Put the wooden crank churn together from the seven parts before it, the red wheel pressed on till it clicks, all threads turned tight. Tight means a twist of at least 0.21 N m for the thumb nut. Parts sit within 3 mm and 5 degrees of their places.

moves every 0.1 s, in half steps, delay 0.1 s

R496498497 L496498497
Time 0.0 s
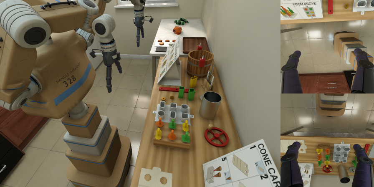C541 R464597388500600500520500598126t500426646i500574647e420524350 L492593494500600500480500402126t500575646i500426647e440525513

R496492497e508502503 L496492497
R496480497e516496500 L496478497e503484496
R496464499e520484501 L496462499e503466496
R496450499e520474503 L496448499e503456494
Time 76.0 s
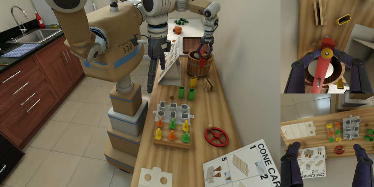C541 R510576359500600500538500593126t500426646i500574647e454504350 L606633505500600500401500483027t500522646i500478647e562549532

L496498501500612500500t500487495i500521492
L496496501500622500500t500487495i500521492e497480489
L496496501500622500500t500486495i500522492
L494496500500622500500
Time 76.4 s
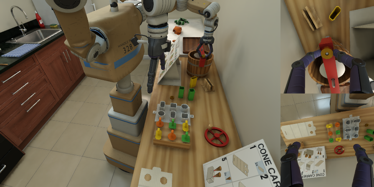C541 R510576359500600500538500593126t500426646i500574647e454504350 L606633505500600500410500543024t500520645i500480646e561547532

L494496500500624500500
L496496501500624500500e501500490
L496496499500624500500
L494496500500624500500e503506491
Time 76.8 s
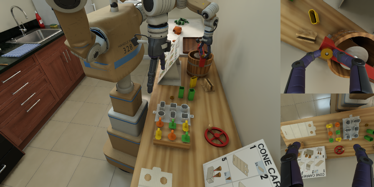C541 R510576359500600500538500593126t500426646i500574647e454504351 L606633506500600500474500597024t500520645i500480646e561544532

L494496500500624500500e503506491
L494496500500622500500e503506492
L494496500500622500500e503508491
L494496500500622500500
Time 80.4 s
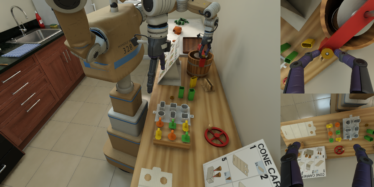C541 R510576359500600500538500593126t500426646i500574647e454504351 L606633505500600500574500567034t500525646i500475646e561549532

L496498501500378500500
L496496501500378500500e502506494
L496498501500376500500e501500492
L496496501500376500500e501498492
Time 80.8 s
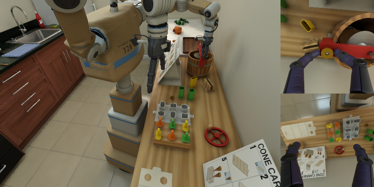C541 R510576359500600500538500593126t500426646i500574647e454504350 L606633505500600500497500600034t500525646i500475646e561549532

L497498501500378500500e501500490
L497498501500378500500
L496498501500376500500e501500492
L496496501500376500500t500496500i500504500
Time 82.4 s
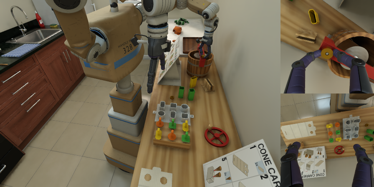C541 R510576359500600500538500593126t500426646i500574647e454504351 L606634505500600500474500597024t500520645i500480646e561545531

L496496501500622500500
L496496501500622500500e503506492
L496496501500622500500
L496496501500622500500e503506492
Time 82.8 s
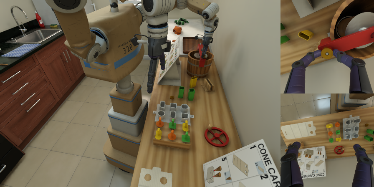C541 R510576359500600500538500593126t500426646i500574647e454504351 L606634505500600500558500581024t500520645i500480646e561545531

L496496501500624500500
L497496501500622500500e501502492
L497496501500622500500e502508494
L497496501500624500500
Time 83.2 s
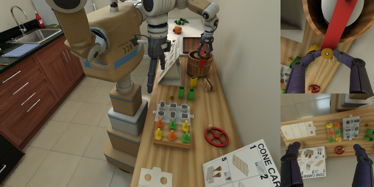C541 R510576359500600500538500593126t500426646i500574647e454504350 L606634505500600500600500508024t500520645i500480646e561544531

L497496501500622500500e500500494
L496496501501626498500e501502496
L497496501501626498500e501504496
L497496501500626500500e502506494
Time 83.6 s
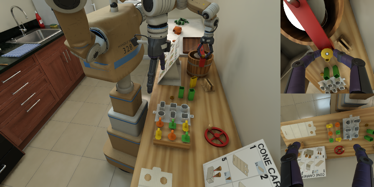C541 R510576359500600500538500593126t500426646i500574647e454504351 L606634505500600500570500429024t500520645i500480646e561545531

L497496501500622500500
L497496501500624500500t500489496i500516494e501500492
L497496501500624500500t500496499i500506499
L497496501500614500500t500501500i500499500
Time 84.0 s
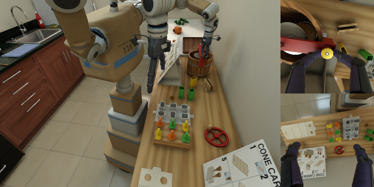C541 R510576359500600500538500593126t500426646i500574647e454504350 L606634505500600500489500401024t500520645i500480646e561544531

L497496501500576500500t500503500i500497500
L496498501500532500500
hold
Li500499500
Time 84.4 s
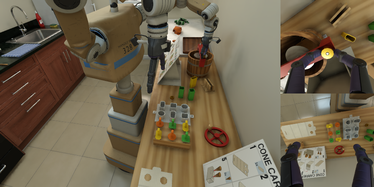C541 R510576359500600500538500593126t500426646i500574647e454504351 L606634505500600500439500421029t500524646i500478646e560543530

L498496499500490500500i500499500
L498496499500450500500
L496496499500408500500
L496498501500382500500t500501500i500499500
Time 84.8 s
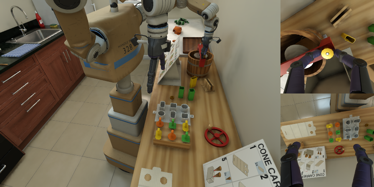C541 R510576359500600500538500593126t500426646i500574647e454504351 L606633505500600500450500414031t500524646i500477646e560543530

L497498501500378500500
L495498503500376500500
L496498501501378498500t500501500i500499500
L496498501501378498500e503508492
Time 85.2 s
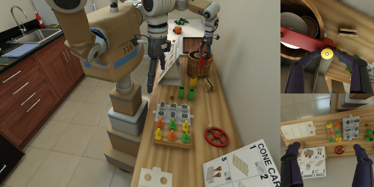C541 R510576359500600500538500593126t500426646i500574647e454504351 L606634505500600500533500406032t500525646i500476646e561547532

L496498501500378500500
L496496499500380500500e501500490
L496498501500380500500
L497496501500376500500e501498492
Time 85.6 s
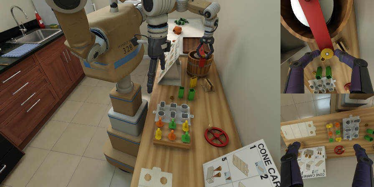C541 R510576359500600500538500593126t500426646i500574647e454504351 L606634505500600500593500464034t500525646i500475646e561549532

L496498501500374500500e501498492
L496496499500376500500
L496496501500376500500e502506494
L497498503500378500500e501498492
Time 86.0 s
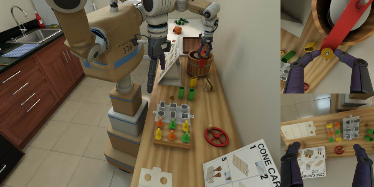C541 R510576359500600500538500593126t500426646i500574647e454504351 L606634505500600500587500549034t500525646i500475646e561549532

L496496501500378500500e500496494
L496496499500378500500e501502490
L496498501500378500500e501502492
L497498501500376500500
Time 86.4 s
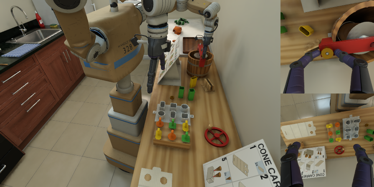C541 R510576359500600500538500593126t500426646i500574647e454504350 L606633505500600500520500598034t500525646i500475646e561548532

L496496501500378500500e502506494
L496498501500378500500e501502496
L496498501500378500500e500496494
L497498501500378500500
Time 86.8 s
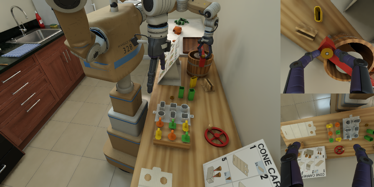C541 R510576359500600500538500593126t500426646i500574647e454504350 L606634505500600500436500577034t500525646i500475646e561549532

L498496499501378498500t500496500i500504500e501500490
L496496501500376500500
L496496501500392500500
L496498501500470500500t500501500i500501500
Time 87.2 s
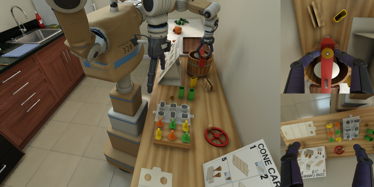C541 R510576359500600500538500593126t500426646i500574647e454504350 L606633505500600500400500501029t500523646i500478646e561549532

L498498499501558498500t500495499i500508498
L496498501500606500500t500489496i500516494
L496498501500614500500t500484495i500521492e497480489
L496496501500616500500t500486495
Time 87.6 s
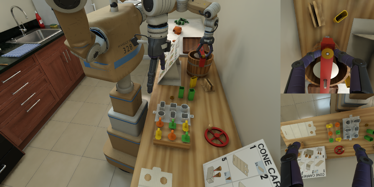C541 R510576359500600500538500593126t500426646i500574647e454504350 L606634505500600500402500519025t500521645i500480646e561549532

L496496501500618500500t500486495i500521492
L497496501500616500500
L497496501500616500500e501504496
L496496501500618500500
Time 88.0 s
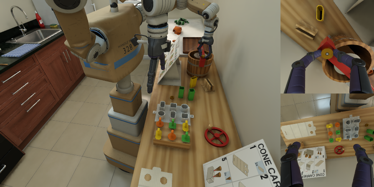C541 R510576359500600500538500593126t500426646i500574647e454504351 L606634505500600500447500585024t500520645i500480646e561544531

L497498501500614500500e503506492
L497496501500618500500
L496496501500616500500e502506494
L496496501500618500500
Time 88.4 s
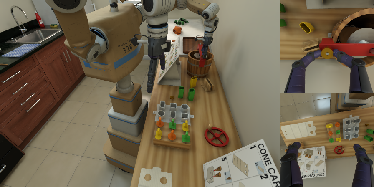C541 R510576359500600500538500593126t500426646i500574647e454504350 L606634505500600500526500596024t500520645i500480646e561545531

L497498501500610500500e503506492
L497496501500572500500
L497496501500528500500
hold
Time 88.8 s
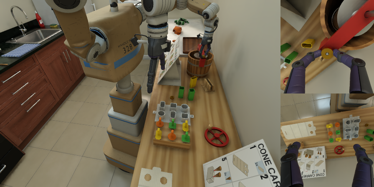C541 R510576359500600500538500593126t500426646i500574647e454504350 L606634505500600500583500556024t500520645i500480646e561545531

hold
L496496501501528498500t500483493i500525489
L496496501501558498500t500475488i500537480e502506494
L496496501500572500500t500473487i500538479
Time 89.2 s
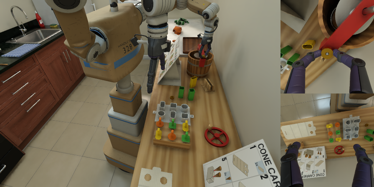C541 R510576359500600500538500593126t500426646i500574647e454504350 L606634505500600500588500548023t500520645i500480646e561545531

L496498501500572500500i500538479
L496496501500558500500e501500490
L496496501500544500500
L496496501500538500500
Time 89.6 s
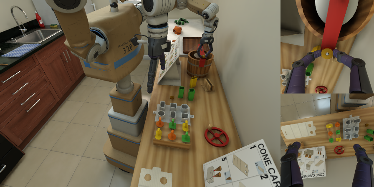C541 R510576359500600500538500593126t500426646i500574647e454504351 L606634505500600500600500502022t500520645i500481646e561545531

L496496501500538500500
L496496501500536500500e503506492
L496496501500536500500
L496496501500534500500
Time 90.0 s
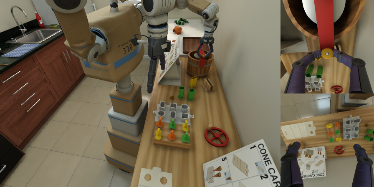C541 R510576359500600500538500593126t500426646i500574647e454504351 L606634505500600500597500475022t500520645i500481646e561544531

L496496501500530500500e502506494
L496496501500528500500
L496496501500530500500
L496496501500530500500
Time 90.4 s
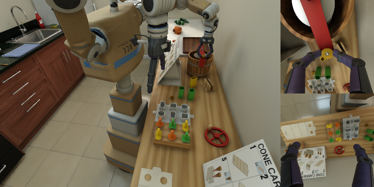C541 R510576359500600500538500593126t500426646i500574647e454504350 L606634505500600500589500454022t500520645i500481646e561545531

L496496501500528500500
L496496501500528500500
L496496501500528500500e501508496
L496496501500530500500
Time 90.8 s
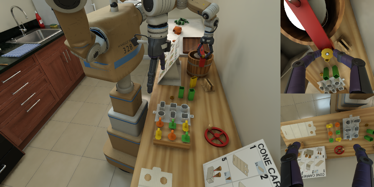C541 R510576359500600500538500593126t500426646i500574647e454504350 L606634505500600500577500437022t500520645i500481646e561544531

L496496501500530500500
L496496501501530498500
L496496501500528500500
L496496501500528500500
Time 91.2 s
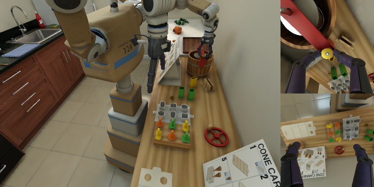C541 R510576359500600500538500593126t500426646i500574647e454504351 L606634505500600500562500422022t500520645i500481646e561544531

L496496501500528500500e503512497
L496496501500530500500
L496496501500530500500
L496496501500530500500
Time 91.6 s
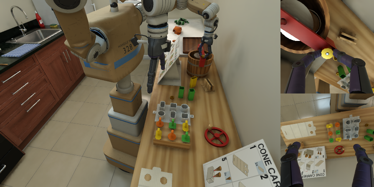C541 R510576359500600500538500593126t500426646i500574647e454504350 L606634505500600500545500411022t500520645i500481646e561545531

L496496501500530500500
L496496501500528500500
L496496501500528500500e503512499
L496496501500528500500
